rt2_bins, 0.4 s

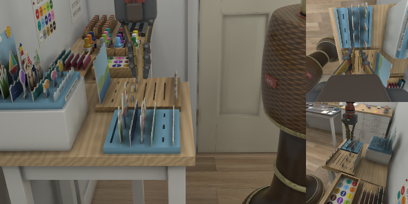R 621 94 934, -1 1 -100, 95 -31 -1, 13. Camera 808 943 1261, -22 -87 -43, -96 26 -4

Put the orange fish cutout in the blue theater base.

0 122 61 117 128 128 128 230
